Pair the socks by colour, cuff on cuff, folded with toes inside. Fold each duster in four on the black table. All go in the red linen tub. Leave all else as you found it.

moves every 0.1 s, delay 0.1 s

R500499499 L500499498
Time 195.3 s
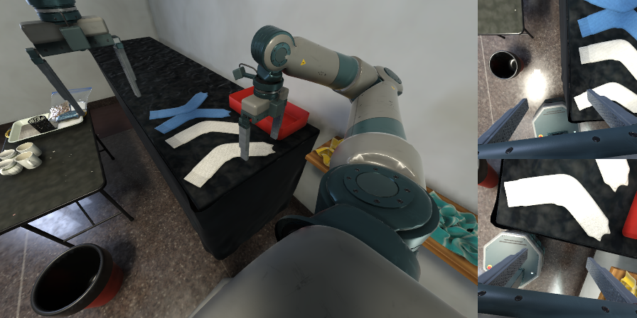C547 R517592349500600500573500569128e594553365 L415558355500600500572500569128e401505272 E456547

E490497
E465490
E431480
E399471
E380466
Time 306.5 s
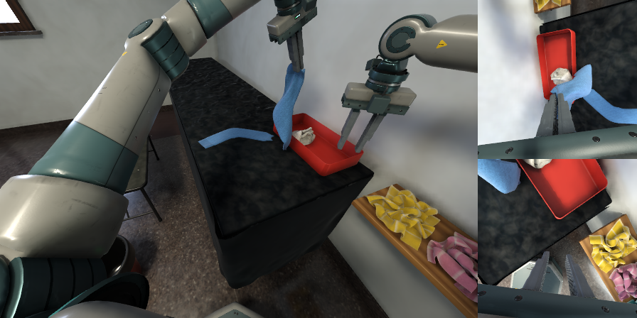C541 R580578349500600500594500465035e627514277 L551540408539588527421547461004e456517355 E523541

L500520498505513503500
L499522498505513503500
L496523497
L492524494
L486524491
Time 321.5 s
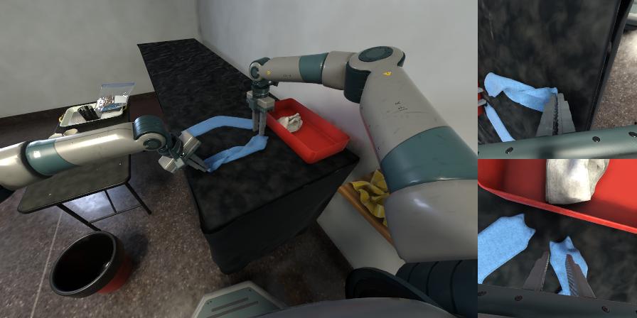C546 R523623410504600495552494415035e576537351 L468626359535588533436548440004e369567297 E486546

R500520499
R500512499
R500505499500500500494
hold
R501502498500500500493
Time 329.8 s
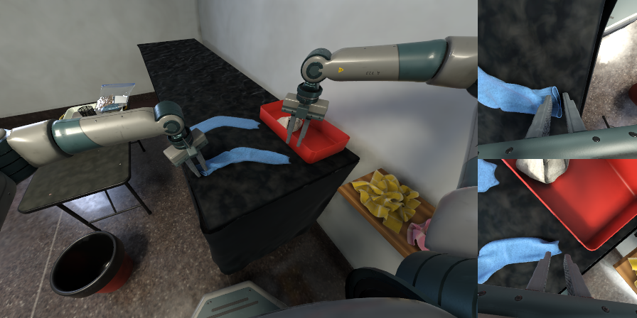C546 R551605372500600500590500456028e622525327 L464628355514598514429520432024e380559306 E486546

L487500487
L488500487
L489499490
L492499492
L494495495498498502500
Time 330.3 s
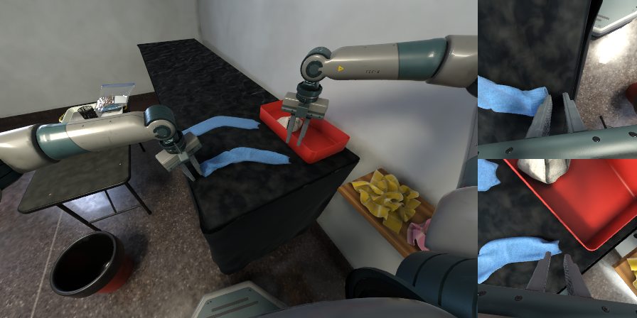C546 R551605372500600500590500457028e622525327 L459628351514598514429520432024e374559303 E486546

L496491496496496504503
L497482497494495505500
L499474497493495506500
L499464498493494506500
L500457499493494506503e519466513
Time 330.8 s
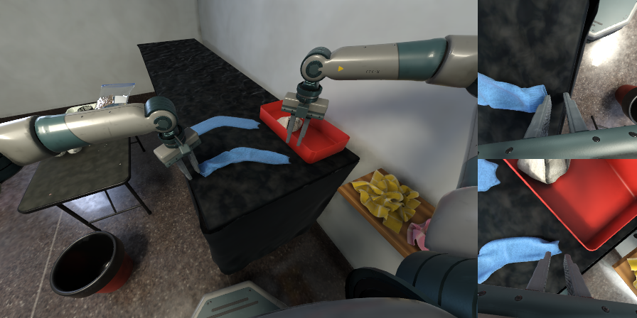C546 R551605372500600500590500457028e622525327 L458623350509599509432512428027e376556304 E486546

L500452500493494506500e521464513
L501451500494494506500
L501462499495496505500
hold
hold
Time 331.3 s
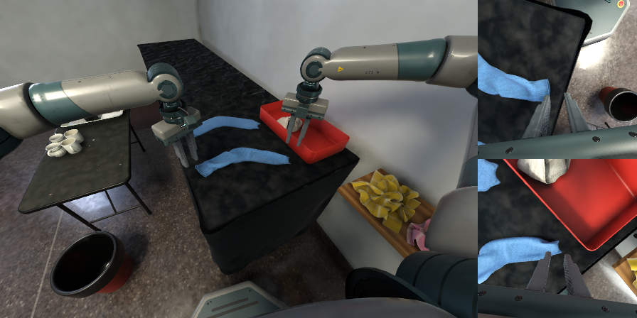C546 R551605372500600500590500457028e622525327 L458607350501600501437501422030e383543308 E486546

hold
hold
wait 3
L498500500
hold
hold
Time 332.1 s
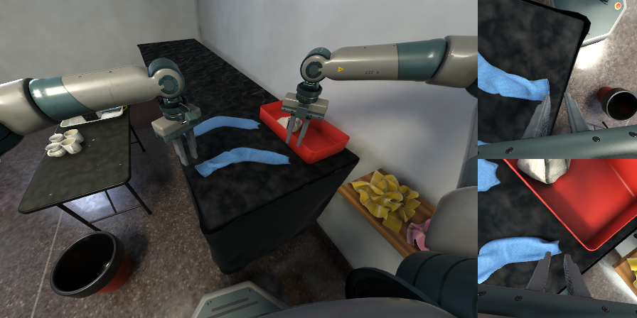C546 R551606372500600500590500457028e622525327 L458606350500600500437500422030e384542309 E486546

L499499499
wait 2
R488499518501499499503 L493499519502501501500
R476499538502497499500 L487500540503502503500
R466500554503495499500 L482501557504503504500
R462501559504494499500e447499533 L480503563505504505500
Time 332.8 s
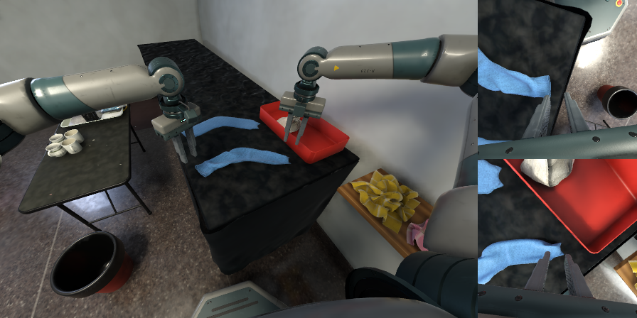C546 R548605376500600501591500458031e618524330 L457605355499600501437500423030e385542310 E486546

R463502557505494499500e446500531 L481502562505504505500e524499513
R464501555506495499500 L482502560506504505503e526498513
R466501552506495498500 L483502557506504505500
R468502551505495499503 L483504555506504505500
R469503548505494499500 L484505552506504505500
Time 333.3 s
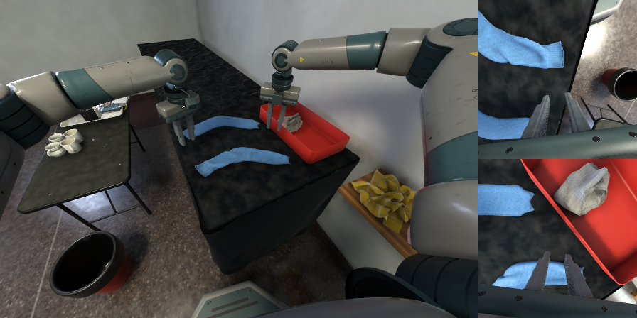C546 R535606398502600505593500464031e599524341 L450607378493600506433500426033e394541314 E486546

R472504546505494499500 L485506550506504505500
R474504542506494498500 L486507546506504505500
R475504539506494498500e455509514 L487507543506504505500
R477505536505494499500 L488507540506504505500
R479506533505494499500 L489507537506504505503
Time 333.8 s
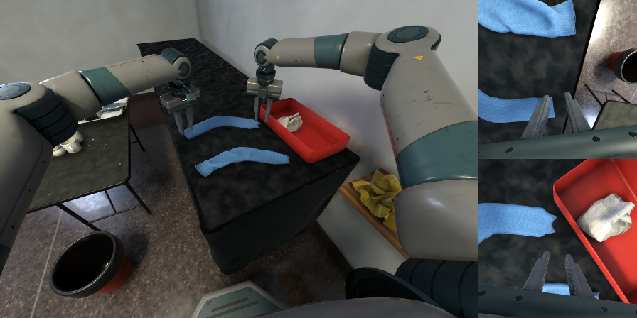C546 R524608416503599511596500472034e582528348 L445609398488598513429500430033e405543318 E486546

R481507529505495499500 L491508534506504505500
R483507527505495499500 L492509531506504505500
R485507523505495499500 L493510527506504505500
R488508520505495498500 L495510524506504505500
R490510517504496499500 L496511520
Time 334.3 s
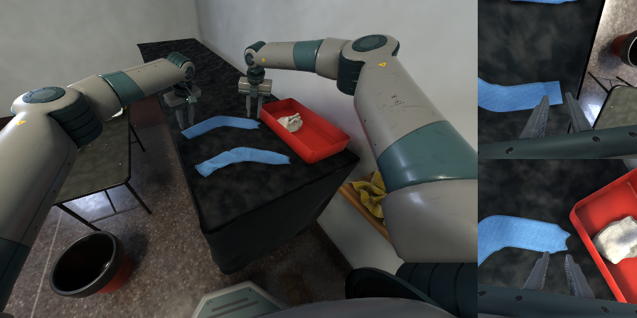C546 R518611427503599516598501478034e569532351 L442613410483597519426500433036e414546321 E486546

R492514515 L497513517
R494519513 L497516515
R497523512 L498519513
R500528510 L499521510
R501528509 L499521508
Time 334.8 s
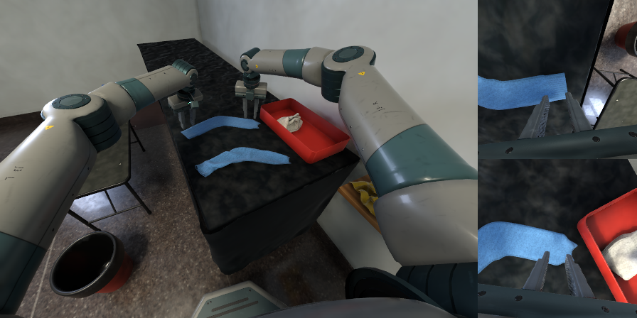C546 R514617434503598519598500482034e562538353 L440619418480595523424500435036e422551323 E486546

R502521505 L499516504
hold
hold
R500499499
hold
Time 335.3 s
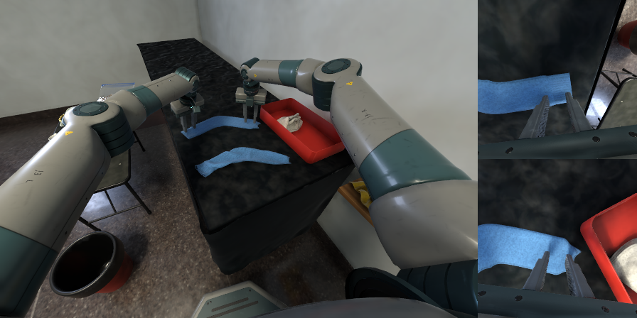C546 R515625437503598519598500482034e559544353 L440625421480595524424500435036e426555324 E486546

hold
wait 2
L500498497
L500498496
R500498498
hold
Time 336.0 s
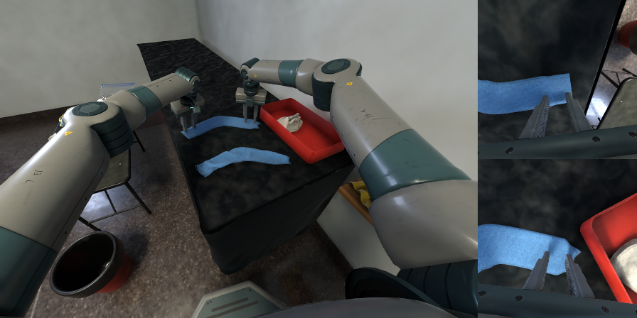C546 R515625437503598519598500482034e559544353 L440625421480595524424500435036e426555324 E486546

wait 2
R499503498 L500503498
R499508498 L500508498
R499511498 L501511498
R500511498 L501511498
R500508498 L500508498
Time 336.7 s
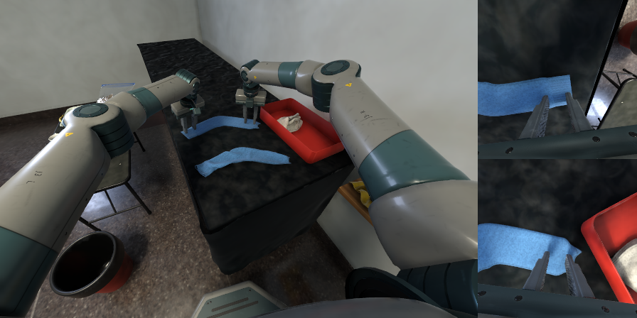C546 R515627437503598519598500482034e559545353 L440627421480595524424500435036e426556324 E486546

R500505498 L500505498
hold
hold
hold
hold
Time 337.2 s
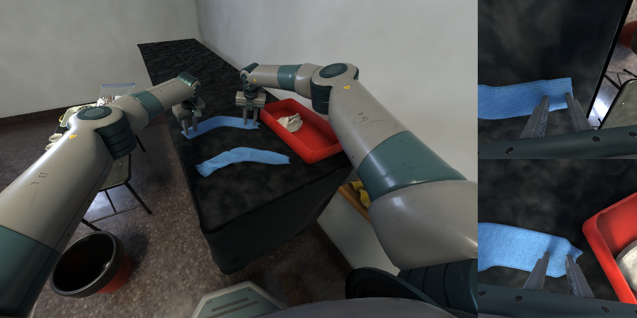C546 R515629437503598520598500482034e559546354 L441629421480595524424500435036e426557324 E486546

R500502498500500499496 L500502498500501500493
hold
hold
L500502498500500500500
R499501498500500500493 L500502499500500500495
hold
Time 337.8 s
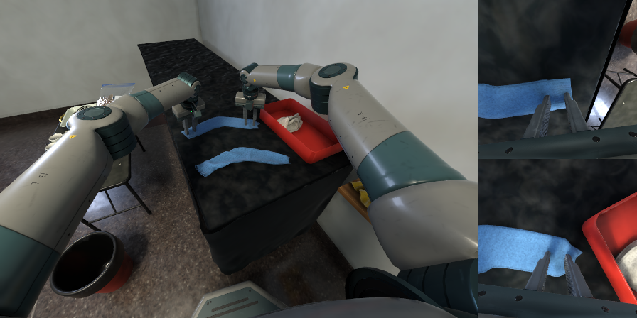C546 R515629437504598520598500482031e559546354 L441629421480595524424500436030e426557324 E486546

R498501499500500500495 L501502499500500500494
R497502499 L502502500
R497502499499500500494 L502502500500500500494
R496501499 L502502501
R497501499500500500495 L502502501500500500495
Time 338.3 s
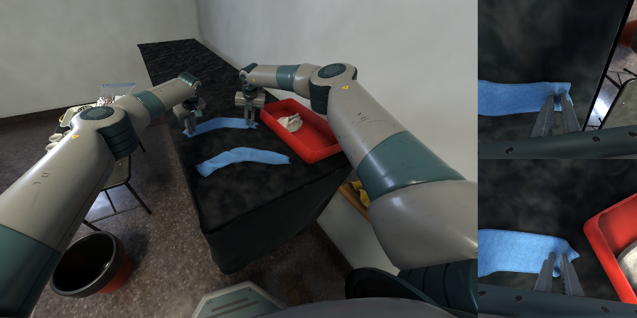C546 R514629437504598520598500482014e558546354 L441629422480595524424500435015e428557324 E486546

R496501499 L503502501
R497501499500500500497 L503502500500500500497
R496502499 L503502500
R497502499500500500504 L502502500
hold
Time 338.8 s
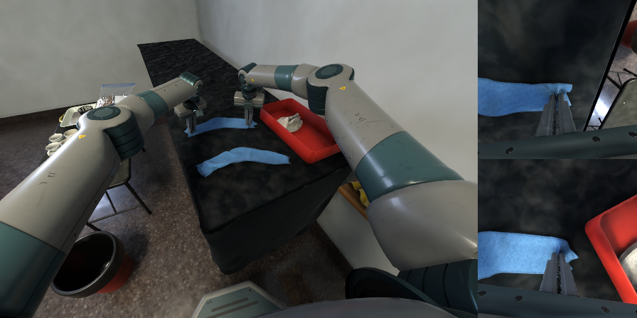C546 R513629438504598520598500482003e557547354 L442629422479595524424500435005e431558325 E486546

hold
hold
R498501499500500500495
hold
R498502499
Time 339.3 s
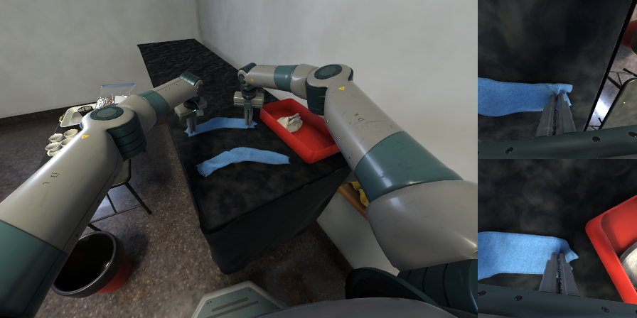C546 R513629438504598520598500482002e556547354 L442629423479595524424500435005e432558325 E486546

hold
hold
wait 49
R497487497 L502487498
R497472495 L502473496e496482501
R498459492 L503460494
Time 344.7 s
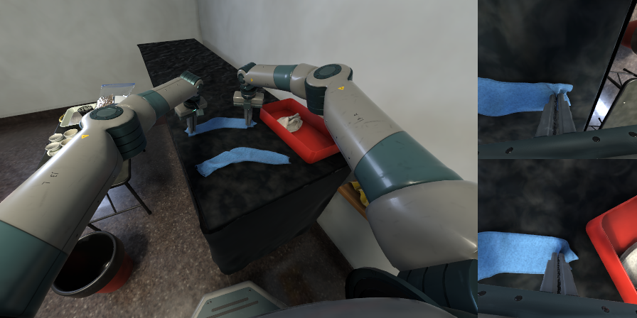C546 R512628437504598519598500482002e556547354 L442628422479595524424500435005e432557324 E486546

R500452488 L504453490500500500495
R502455485 L505456486500500499500
R504461484e512475496 L506461486
R505470484 L507470484
R507476483 L508476484
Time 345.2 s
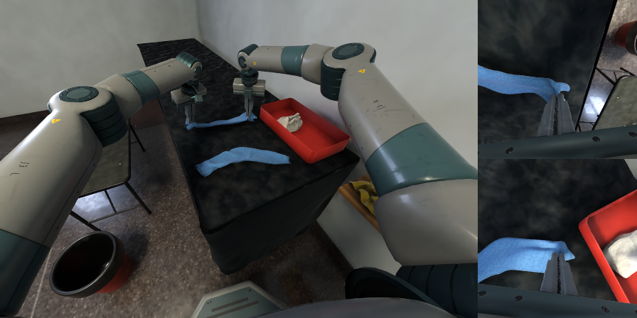C546 R513612433504598520598500482002e561536352 L444612419480595524424500435003e426547324 E486546

R509483479 L511484480
R512488474500501500500 L513489477500501500500
R517492468 L516493470500502500500
R521494462499502500500 L519494465
R525495455499502500500 L522495459500502500500
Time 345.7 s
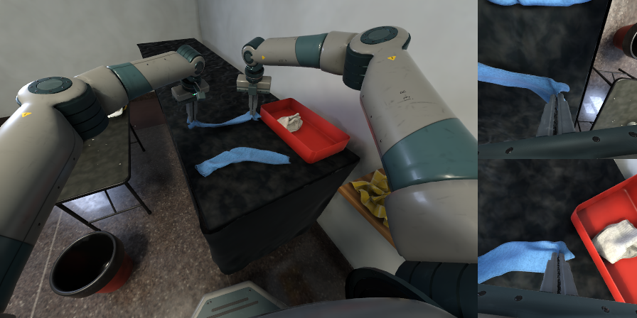C546 R517607424504598520598500481002e572528350 L449607411480595525423500436003e418542322 E486546

R528495451499502500500 L524496455499502500500e481493494
R530496448499502500500 L525497453499502500500e483493494
R531497447499502500500 L525497452499502500500e486494495
R530497448499502500500 L525497452499502500500e488495495
R528497450499502500500e540492481 L523498454499502499500e491496496
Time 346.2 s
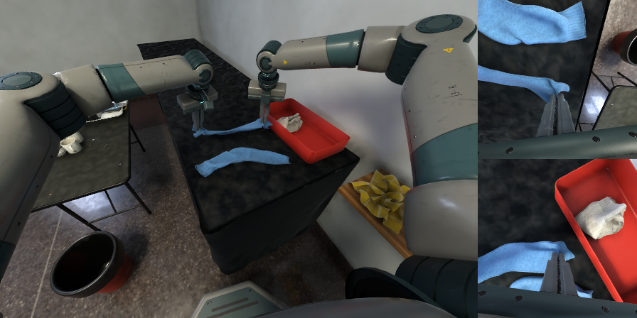C546 R527606408504598520598500479002e591523344 L458606396480595526421500438003e410539320 E486546

R524498455499502500500e533494483 L521498458499502499500
R521499460499502500500e528496485 L518499463
R516501466e521499489 L513501468499501500500
R512504472 L510504472
R508508475 L507508475
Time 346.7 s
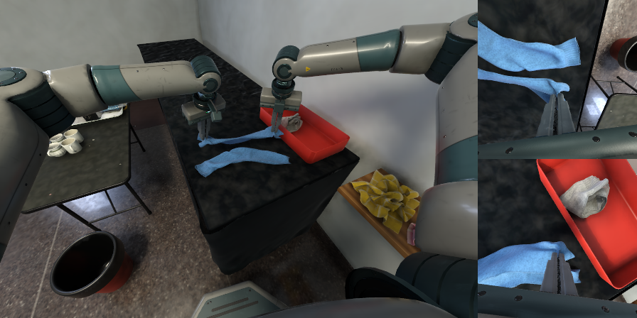C546 R536605391504598520597501476002e605521337 L466605381481595526420500440003e406537318 E486546

R505512477 L505513477
R503515479 L503516479
R501518480 L501519480
R500519481 L501519481
R500519482 L500519483
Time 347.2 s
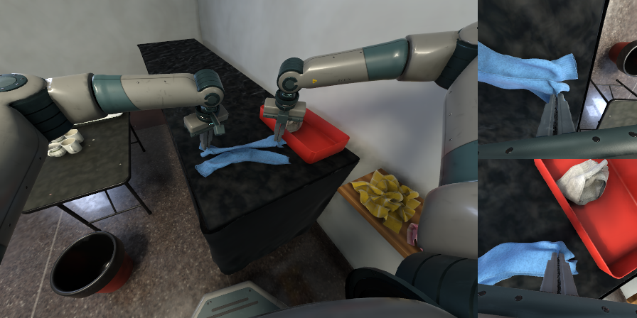C546 R538611382505598520597500476002e610523335 L468611372481595525420500440003e404539318 E486546

R501517484 L501517484
R501516485 L501516485
R502515486 L502516486
R501515487 L501516487
R501515488e498505502 L501516488
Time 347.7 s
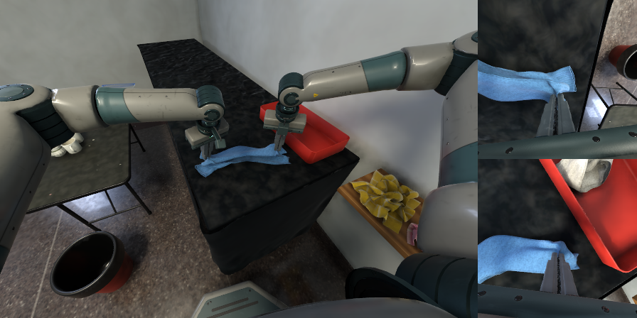C546 R539618377504598519597500476002e612526335 L468618366481595525420500440003e403543318 E486546

R501515489 L501515489
R501515490 L501515490
R501514491 L501514491
L501510494
R500505496
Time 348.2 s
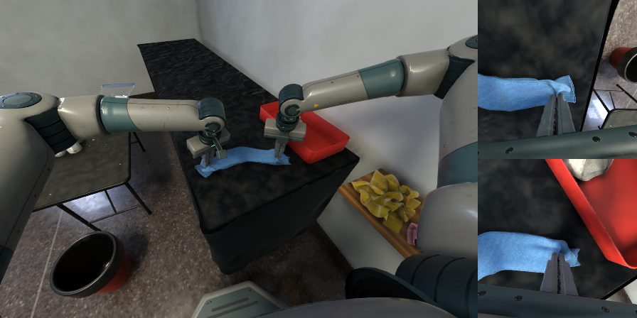C546 R540624373504598519597500476002e612528335 L469624362481595525420500440003e402547318 E486546

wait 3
R500499499
hold
hold
R500499500 L499500499
R500500500 L499500500
hold
hold
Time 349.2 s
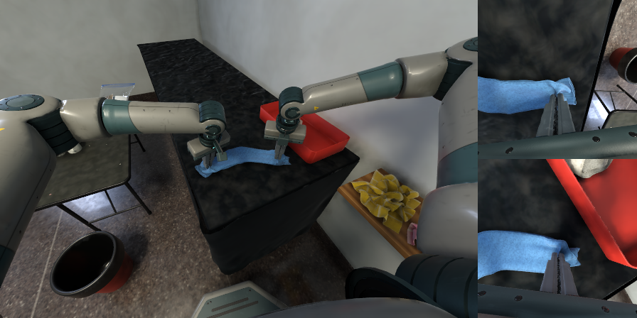C546 R540625373504598519597500476002e612529335 L469625362481595525420500440003e402548318 E486546

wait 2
R500504499 L499503499
R500509499 L499508498
R500511499 L499511498
R499510499500500500510 L500510498500500500510
R499506499500500500506 L499506498500500500505
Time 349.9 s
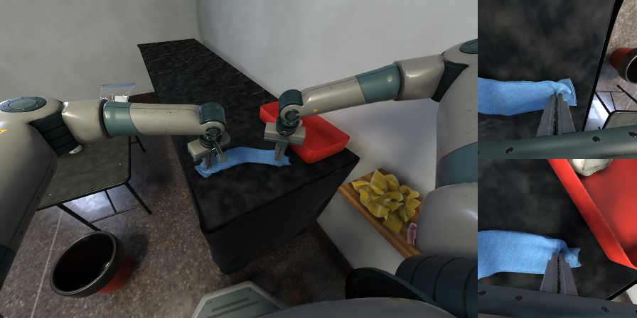C546 R540628373505598519597500476002e612530335 L469627362481595525420500440003e402549318 E486546

R500503499500500500508 L499503498500500500507
R501502498 L498502497
R502502498500500500508 L497502497500500500507
R503502498 L496502497
R504501498500500500507 L495502496500500500507
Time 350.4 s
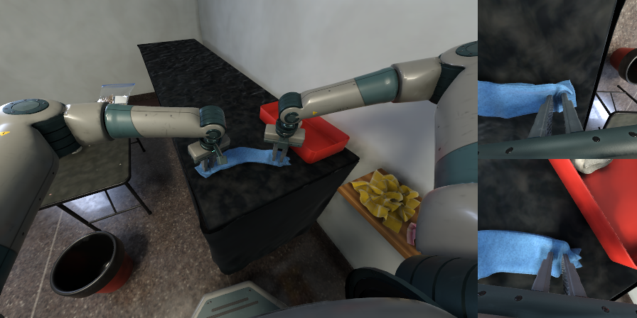C546 R540629373504598519597500476019e612531336 L469628362481595525420500440019e402550319 E486546

R505501498 L494502496
R505502498500500499507 L494502495500500500507
R505502498
R505502498500500499507 L495502496500500500507
hold
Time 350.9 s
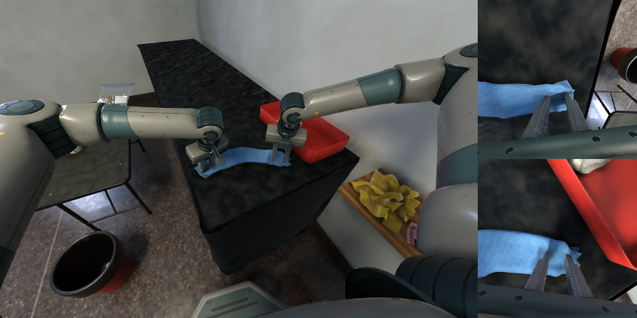C546 R541629373504598520597501476032e614531335 L468628361481595526420500440031e400550318 E486546

R503501498 L496502497499500500500
hold
R502501498 L497501497
R502496498 L497496498
R503490498 L497490498
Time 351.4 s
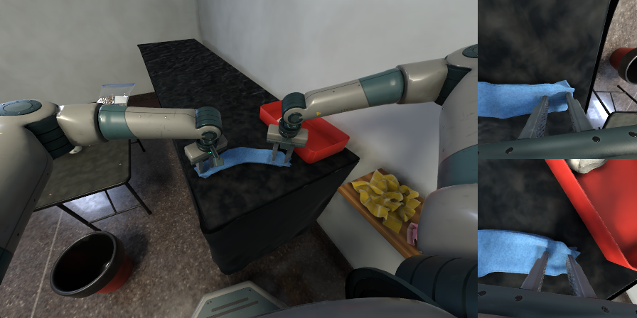C546 R542629372504598520597500476039e614531334 L467628361482595526420500440038e400550317 E486546

R503481497 L498480498
R503473497e504486494 L499470498e499480498
R504470497 L499465498
R505472498500500500503 L498465497
R505479498497500502503 L497471496498500498500
